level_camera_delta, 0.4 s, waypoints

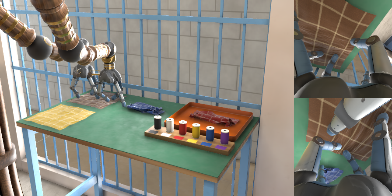R -212 624 1766, 0 100 0, 80 0 60, 14, tips 0 -20 169, 127 0 172, 0 13 164, -130 0 170. L -371 619 1867, 0 100 0, -80 0 -61, 64, tips 0 46 179, 145 0 158, 0 -38 179, -146 0 158. Base. Camera 618, -1 33 94, 100 2 0

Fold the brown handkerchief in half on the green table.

R500500501500500500536t500485510i516500488m500522515r484500488 L501503501501500499447t500480494i495500504m500518492r505500504 B500500500
